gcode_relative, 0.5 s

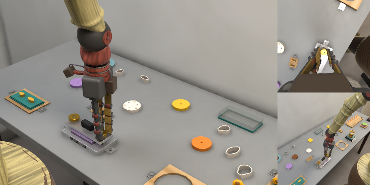R 444 104 60, -1 0 -100, -89 -46 1, 25. Base. Camera -143 -642 737, 60 61 -51, 70 -71 -3

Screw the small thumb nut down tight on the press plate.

G91 G1 X0.0 Y0.1 Z0.9 A-0.5 B-0.2 C-10.7 S0.2
